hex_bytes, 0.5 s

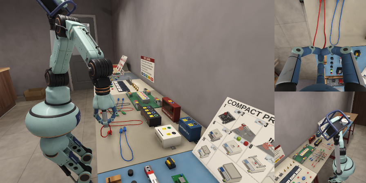R -144 344 550, 0 100 0, 95 0 -32, 0, tips 0 -5 134, 8 5 129, -7 6 134. Base. Camera 499, 0 33 94, 100 1 0

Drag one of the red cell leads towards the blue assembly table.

608947C34800800800FFF800800800800800800800800800800800800
